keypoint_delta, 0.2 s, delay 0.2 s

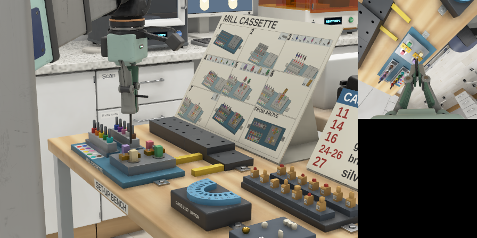R -92 256 1074, 1 100 -2, -30 -1 -95, 3. Camera 390, 0 25 97, 100 1 0

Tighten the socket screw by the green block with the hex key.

R510493506480500491518500507
